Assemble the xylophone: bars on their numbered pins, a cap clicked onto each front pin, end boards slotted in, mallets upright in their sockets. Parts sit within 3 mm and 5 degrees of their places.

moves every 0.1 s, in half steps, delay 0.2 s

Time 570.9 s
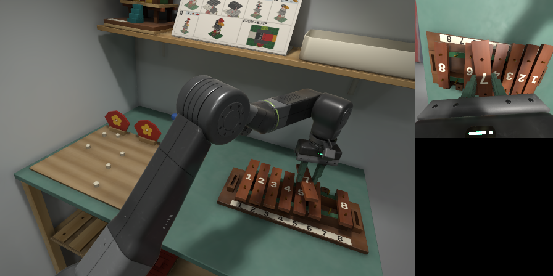C532 R592625393500600500403500523033e514557352

R555540485501514497500
R529538491501506497500
R511530495
R502518499
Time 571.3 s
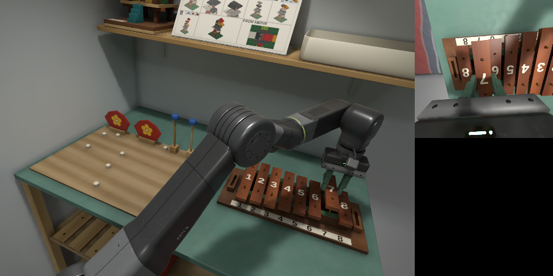C532 R607632389500600500407500538033e523567353

hold
hold
hold
hold
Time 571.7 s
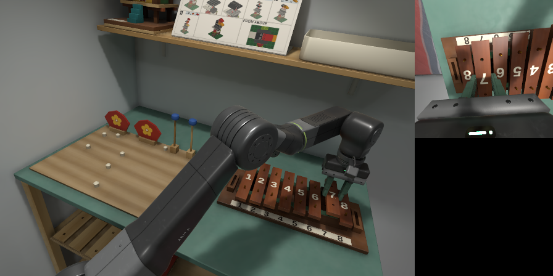C532 R607635389500600500407500537033e524567353

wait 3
R502502499498500501500
R502504499
R502508499
R501508497
R501510497
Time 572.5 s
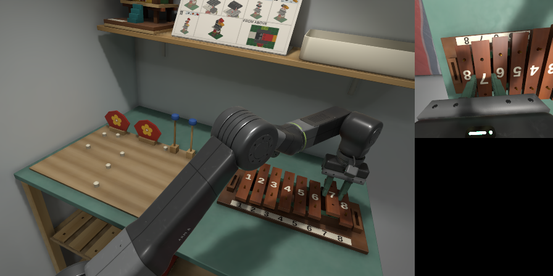C532 R607636390500600499407500537033e524568354

R501510497
R501510497
R501508497
R502510499
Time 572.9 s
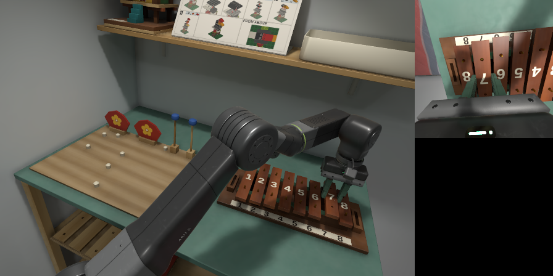C532 R607638389500600499407500537033e524568354

R504510498
R501510497
R501508497
hold
